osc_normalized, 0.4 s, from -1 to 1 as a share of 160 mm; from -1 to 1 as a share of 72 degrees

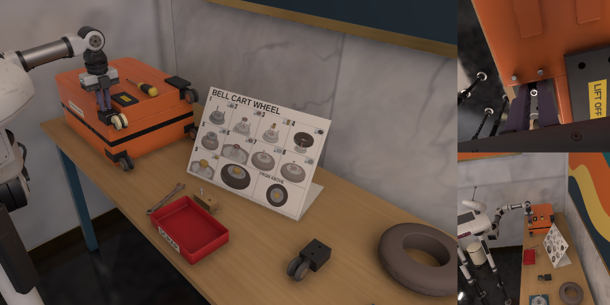R 761 123 209, 0 -1 -100, 88 -48 0, 11. Base. Camera -142 -635 745, 79 28 -55, 33 -94 0

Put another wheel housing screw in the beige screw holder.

[0.000, 0.000, 0.000, 0.000, 0.000, 0.000, 1.00, 0.000, 0.000, 0.000]
